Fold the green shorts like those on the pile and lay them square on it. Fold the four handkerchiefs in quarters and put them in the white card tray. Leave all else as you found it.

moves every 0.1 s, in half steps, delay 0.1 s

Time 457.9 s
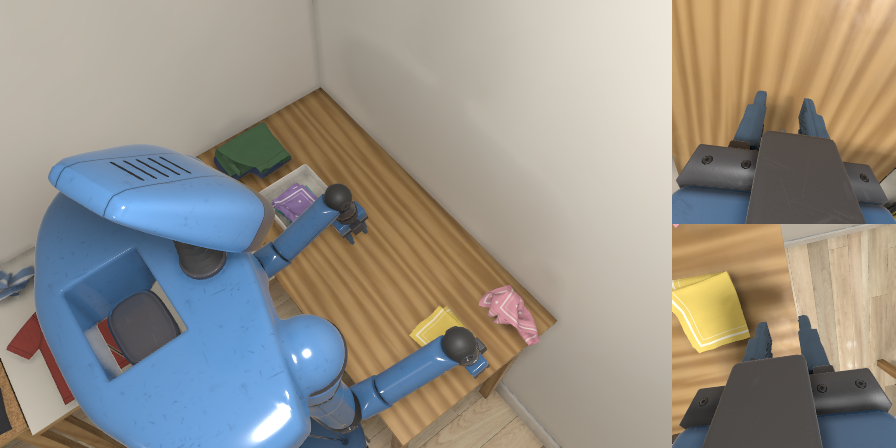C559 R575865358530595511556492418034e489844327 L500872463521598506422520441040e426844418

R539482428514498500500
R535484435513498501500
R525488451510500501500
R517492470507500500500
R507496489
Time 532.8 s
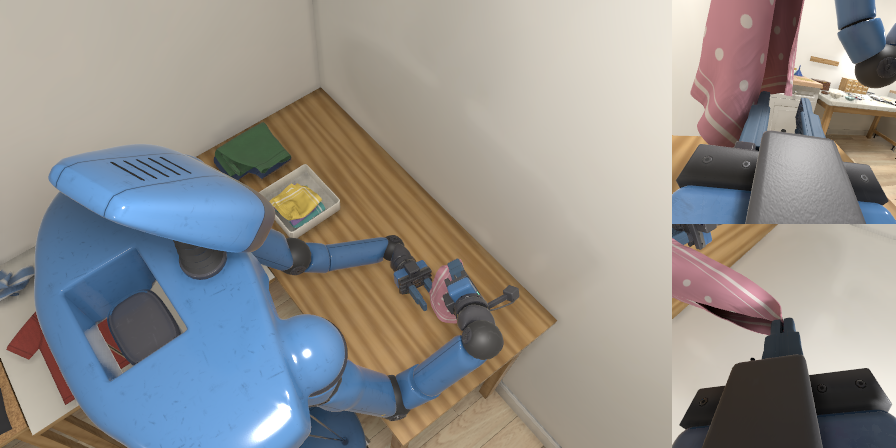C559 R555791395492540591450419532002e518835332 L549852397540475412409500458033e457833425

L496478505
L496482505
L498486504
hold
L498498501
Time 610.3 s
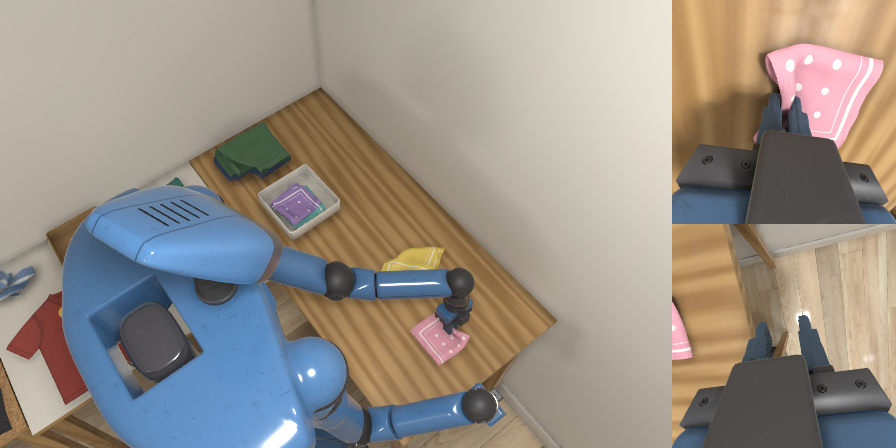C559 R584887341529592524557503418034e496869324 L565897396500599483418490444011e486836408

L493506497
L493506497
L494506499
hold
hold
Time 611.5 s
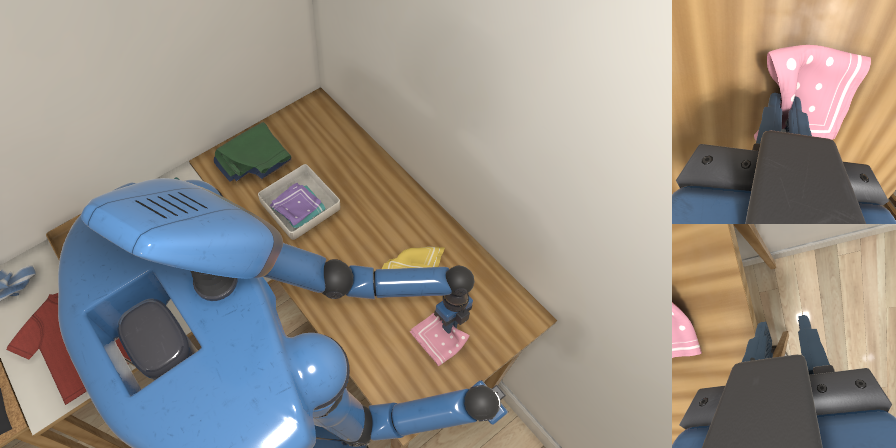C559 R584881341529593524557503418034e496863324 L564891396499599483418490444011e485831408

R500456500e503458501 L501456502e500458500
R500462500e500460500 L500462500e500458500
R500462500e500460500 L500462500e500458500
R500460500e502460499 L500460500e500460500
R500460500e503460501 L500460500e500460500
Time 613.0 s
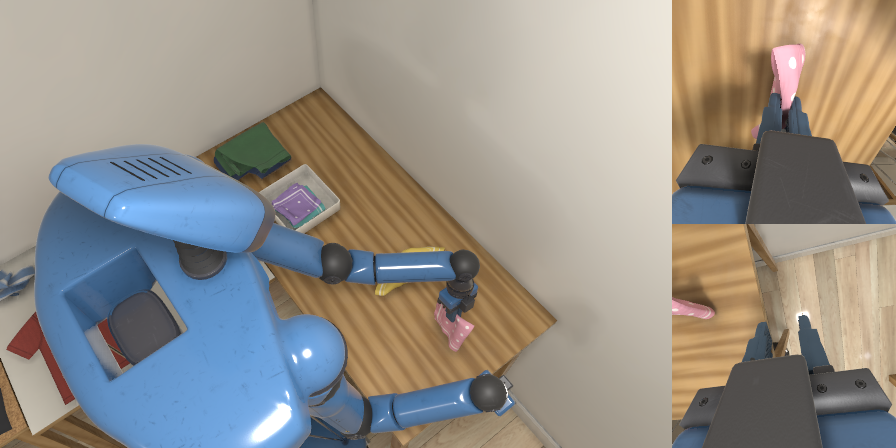C559 R584861341529592524557503418034e496843324 L564871396500599483418490444011e485811408

hold
hold
hold
L495488503503496501500
L490476506506492501500
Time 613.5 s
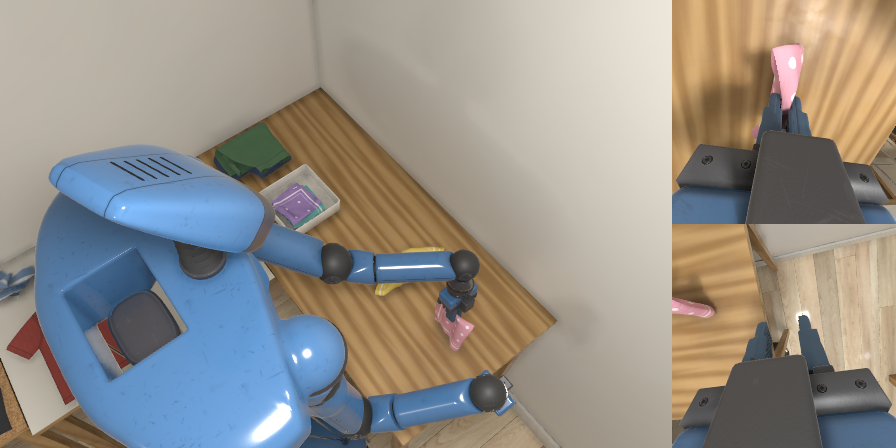C559 R584861341529592524557503418034e496843324 L564871396499599484418490444011e485811408

L483464511509488499500
L479456516512482500500
L470464524510474496500
L465474531508468490500
L461482536506466487500
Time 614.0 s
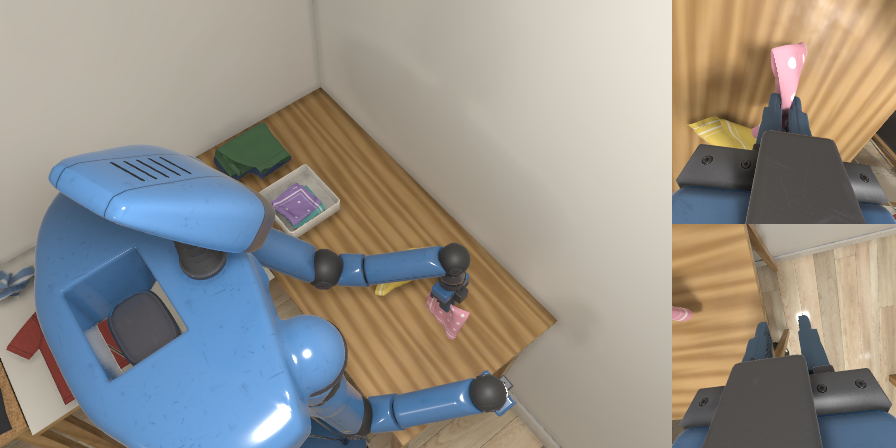C559 R584861341529592524557503418034e496843324 L558861401505600492430498429011e479818407

L463482538506466487500
L463482538507466488500
L463482535507466489500
L463482538507466489500
L464484540504466488500
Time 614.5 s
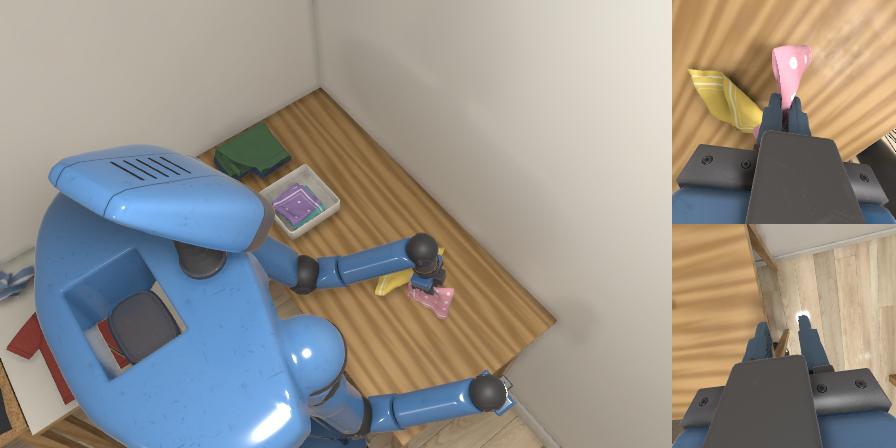C559 R584861341529592524557503418034e496843324 L548856411518598502457510410010e465829410

L467488545501466490500
L471492552497466492500
L473492555496464493500
L473492555496464493500
L472494553496464493500
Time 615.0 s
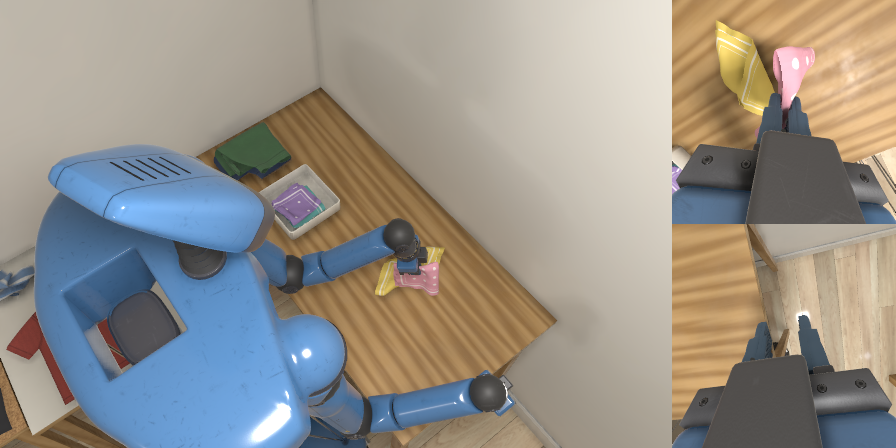C559 R584861341529592524557503418034e496843324 L539853425525596509491511401010e455835413

L472492553495464492500
L472492553495464492500
L472492553496464493500
L472492553496464493500
L473492555496464493500
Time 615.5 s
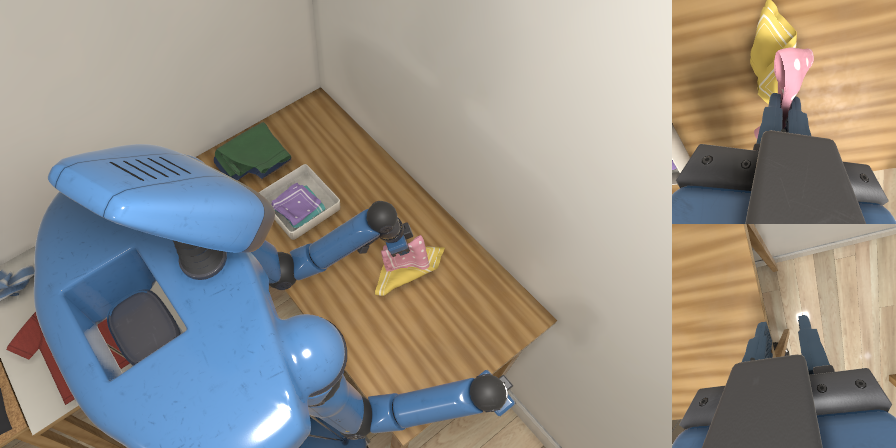C559 R584861341529592524557503418034e496843324 L531851440528595513527506404010e449838417

L476496556493464493500
L477498553493466493500
L477498553493466493500
L478498554494464490500
L478498554494466490500
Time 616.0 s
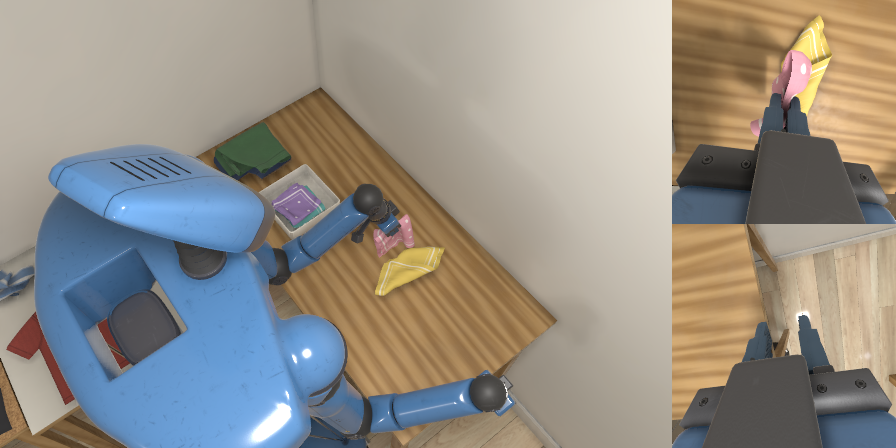C559 R584861341529592524557503418034e496843324 L524850457531593518561495421005e444839422

L476498556493466493500
L478498554493464493500
L477498553492464491500
L477498553492466491500
L478498554492466491500
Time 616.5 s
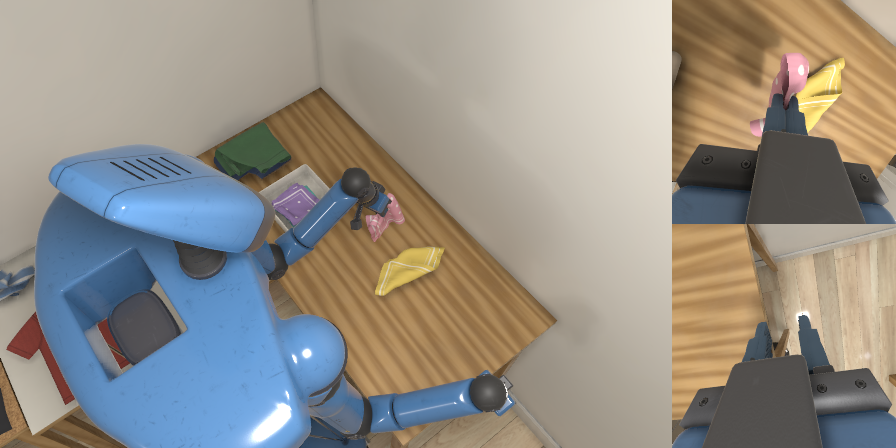C559 R584861341529592524557503418034e496843324 L518850471532593521581485443005e442839425

L474498557492466491500
L473498558494466490500
L471498559492466488500
L470500561490466488500
L469500563490466488500
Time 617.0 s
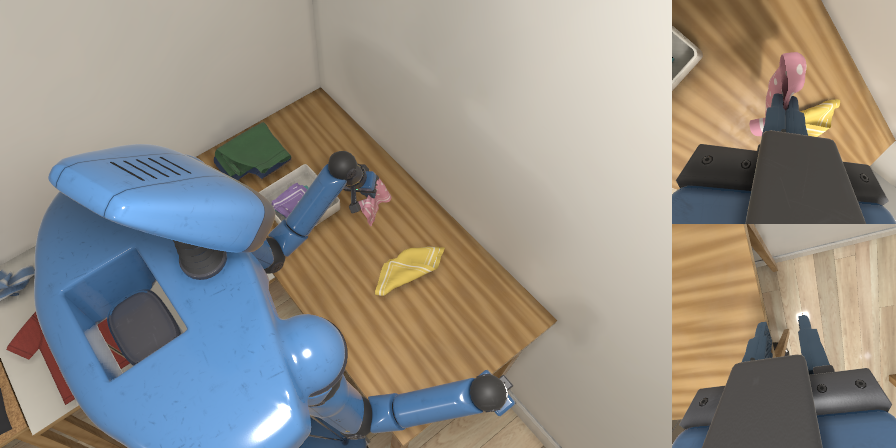C559 R584861341529592524557503418034e496843324 L511850487534591524593472474005e439839430

L469498563491466489500
L470498561492466488500
L470498561491466486500
L469498563490466488500
L469500560490468488500
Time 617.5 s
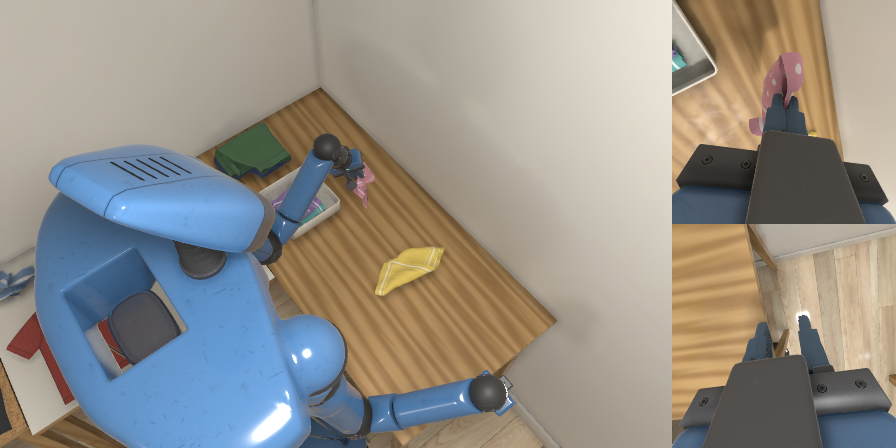C559 R584861341529592524557503418034e496843324 L502850504536589527591460508005e437838436

L468500561491468486500
L467504559494470487500
L463510554494474487500
L460514549495478484500
L460516549496478483500
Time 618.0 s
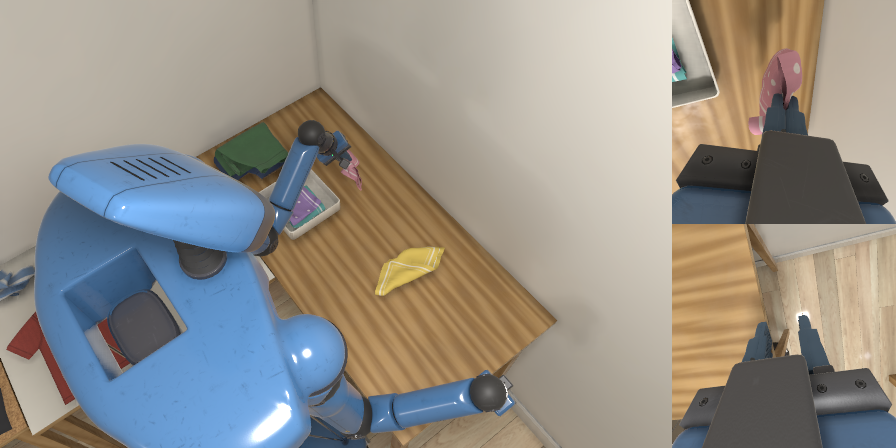C559 R584861341529592524557503418034e496843324 L493851521540587530579451536005e434837442

L462516548496480486500
L468512539497484488500
L477508527499488491500
L487504513
L498500504500498500500
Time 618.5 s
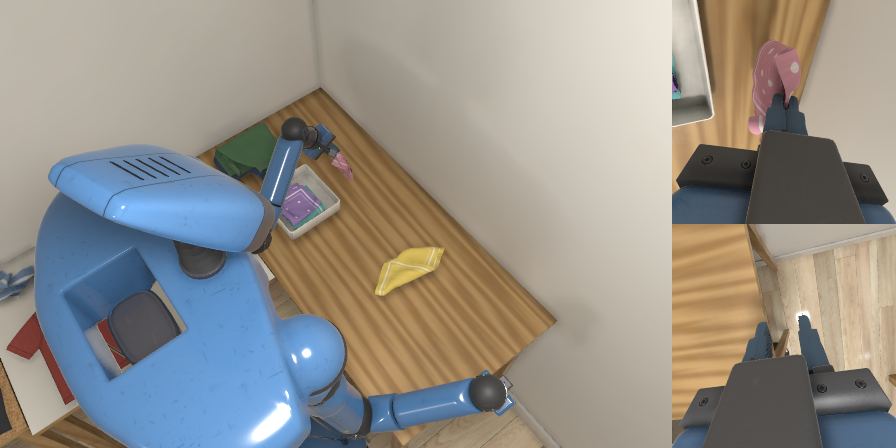C559 R584861341529592524557503418034e496843324 L484855531545583534567444549005e429837443

hold
hold
hold
hold
hold
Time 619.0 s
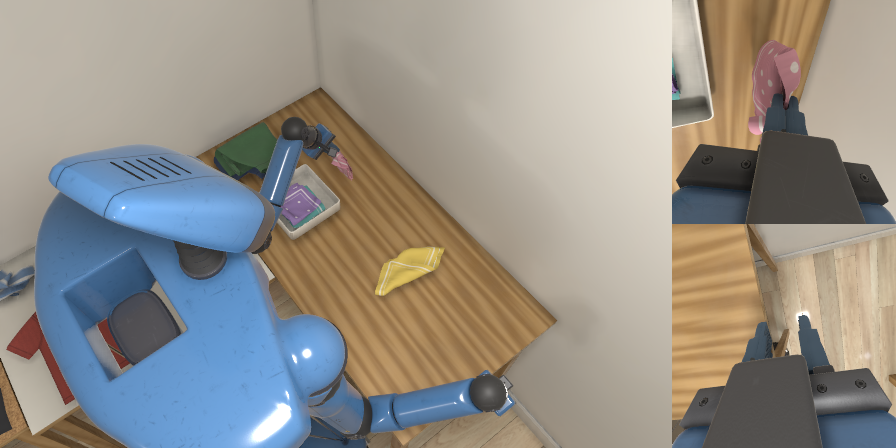C559 R584861341529592524557503418034e496843324 L484855531545583534566444549005e429837444

hold
hold
hold
hold
hold
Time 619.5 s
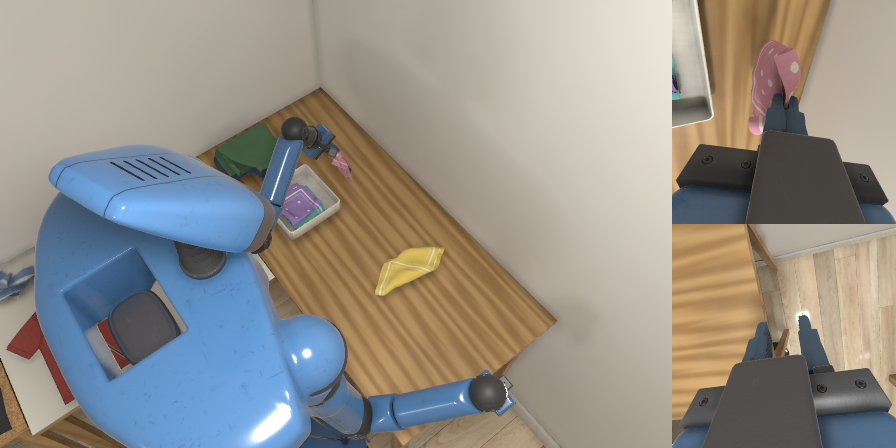C559 R584861341529592524557503418034e496843324 L484855531545583534567444549005e429837444

hold
hold
L499500498
L491504494501500497500
L484510489504500495500
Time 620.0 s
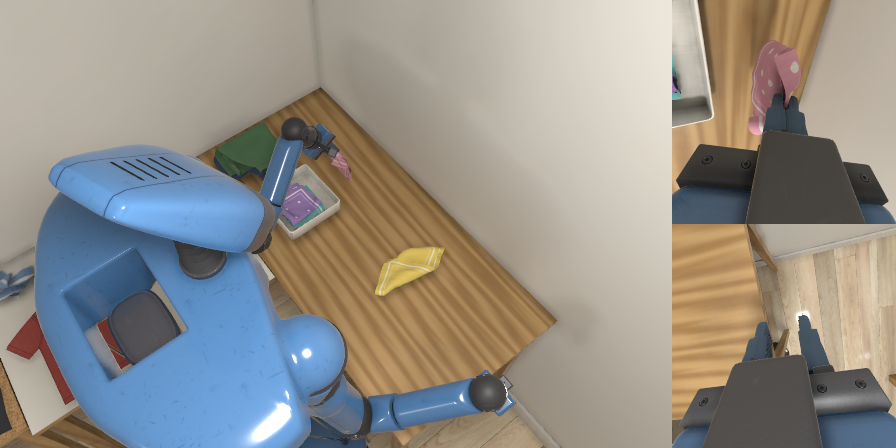C559 R584861341529592524557503418034e496843324 L484855531545583534566444549005e429837443

L475518483505500492500
L469524477506500491500
L466524477508500490500
L466524477508500490500
L467526478508500490500
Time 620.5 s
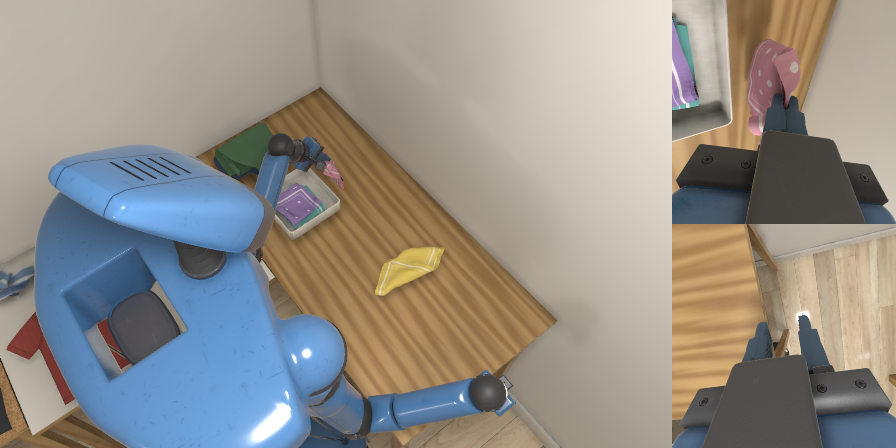C559 R584861341529592524557503418034e496843324 L476861526551577539562436546005e422842433

L470526479508500490500
L472526482506500491500
L475526483506500491500
L475526483506500491500
L474526481506500491500
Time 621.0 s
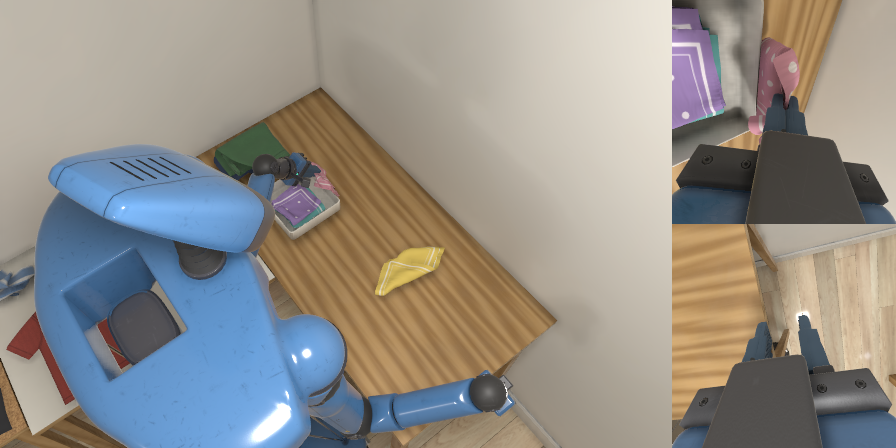C559 R584861341529592524557503418034e496843324 L468868520558569544556428541004e416844420

L474522481506500491500
L473518479505500492500
L471514480504500495500
L472512482504500495500
L479510485
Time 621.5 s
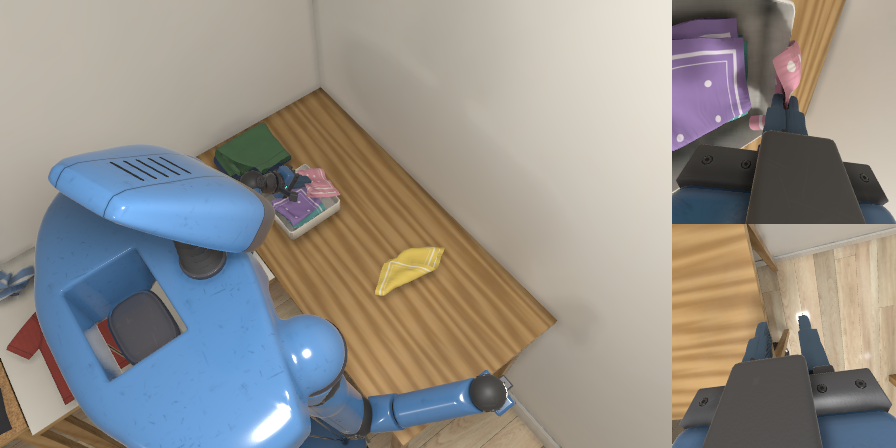C559 R584861341529592524557503418034e496843324 L461874515562563547551422537004e414845409

L484508489501500497500
L491504494
hold
hold
hold
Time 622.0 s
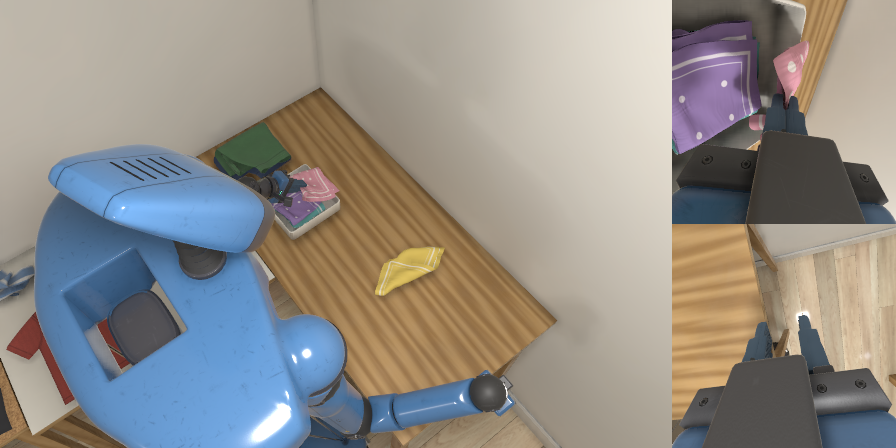C559 R584861341529592524557503418034e496843324 L458875513563561548549421536004e414845406

hold
L495500496
L487502491497500499500
L481504486496500500500
L478504483496500500500
L475504483493500500500
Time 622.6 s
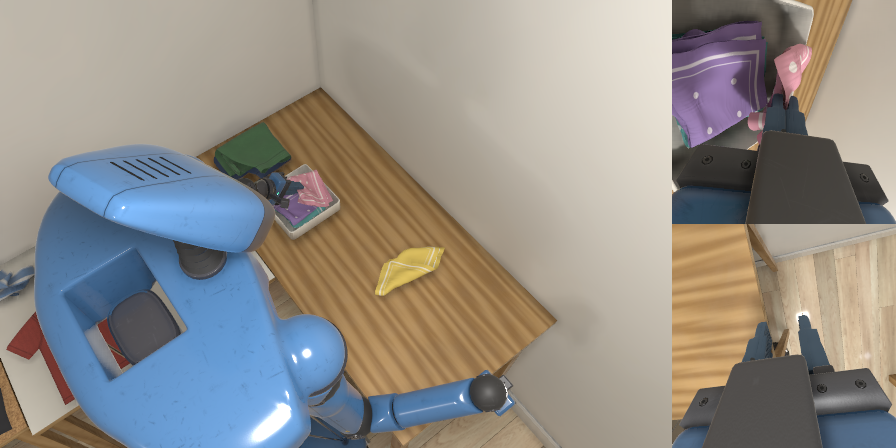C559 R584861341529592524557503418034e496843324 L455876511563562546549422538004e414845404

L475502483493500500500
L476504484494500502500
L476506484494500502500
L475508483492500503500
L478508483493500504500
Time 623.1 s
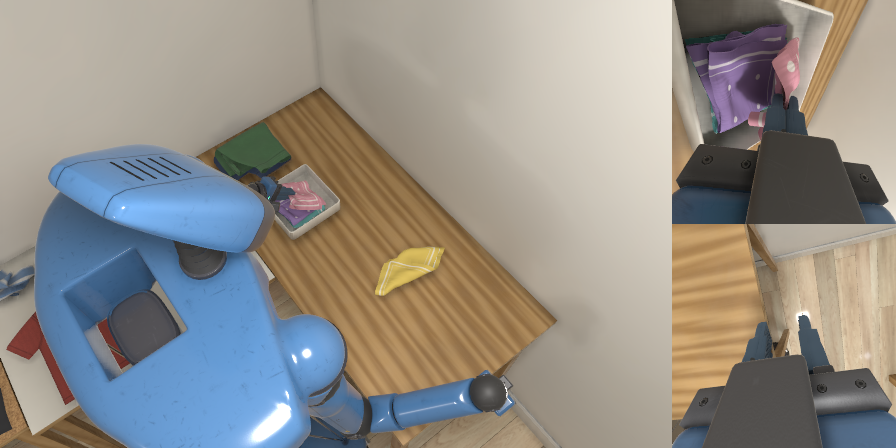C559 R584861341529592524557503418034e496843324 L448877506563566542550425543004e414845402

L479508485493500504500
L480510487493500504500
L487514491
L491518494497500502500
L494518499
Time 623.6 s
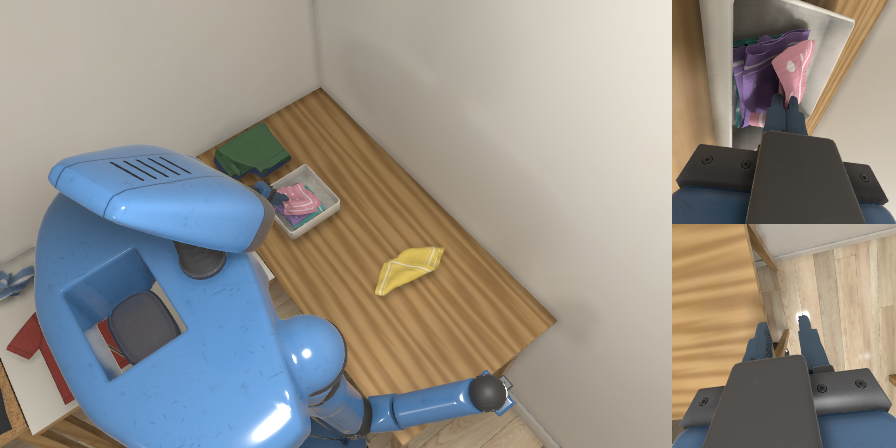C559 R584861341529592524557503418034e496843324 L443881502560570538552429547004e415844401

L498518501
L500514500
L502508499
L500504500
L500502500
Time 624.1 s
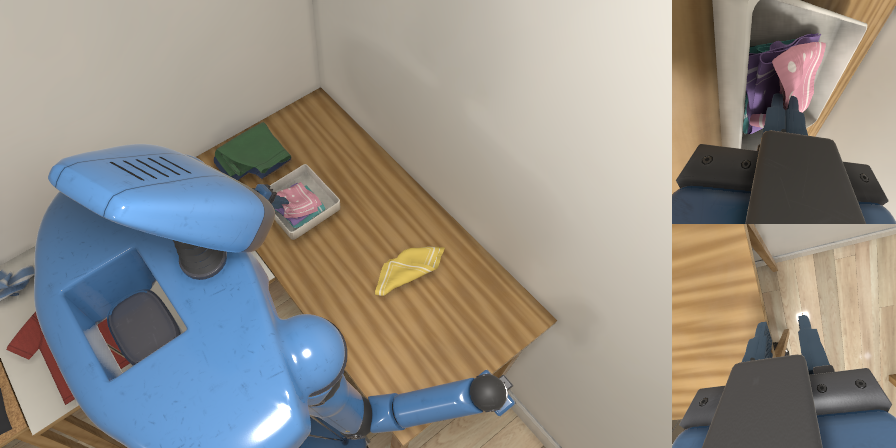C559 R584861341529592524557503418034e496843324 L443884502560570538553429547004e415844401

hold
hold
L500500500500500500521
hold
hold
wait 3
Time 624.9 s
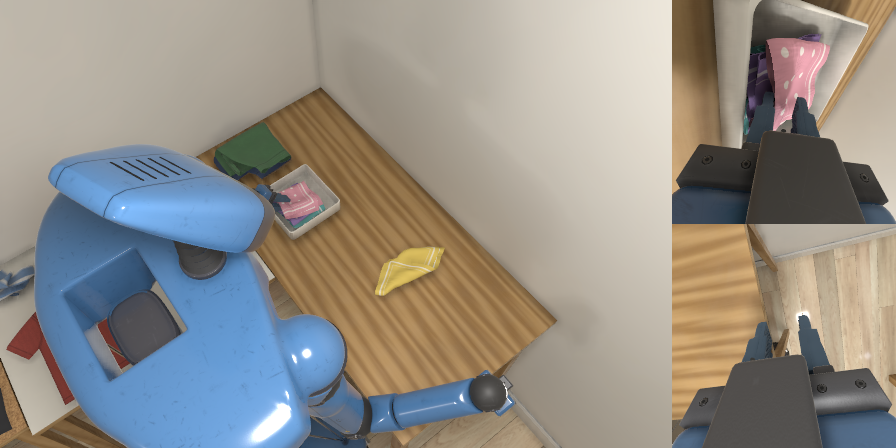C559 R584861341529592524557503418034e496843324 L443885502560570538553429547025e415844401

hold
L499498498499500503500
L497496499498502504500
L496494498496502505500
L492494495494500506500
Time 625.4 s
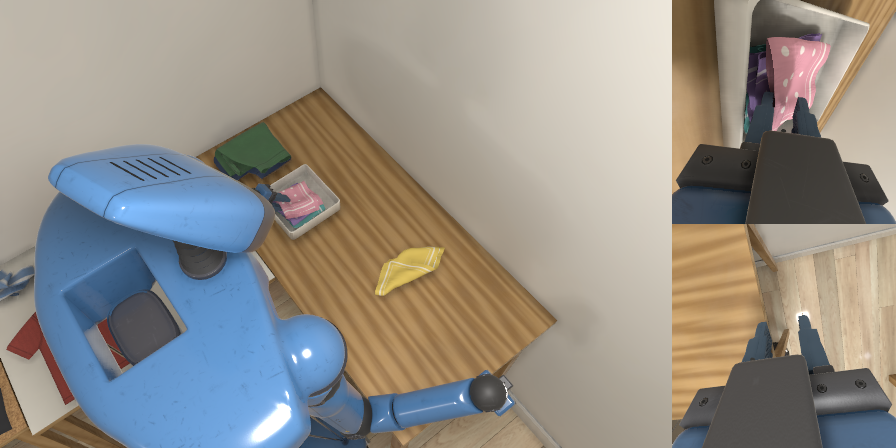C559 R584861341529592524557503418034e496843324 L442884502559572537555431548025e415845401

L486490490494500509500
L483484487493502511500
L481480486492502514500
L483474487490500518500
L490466492490500521500
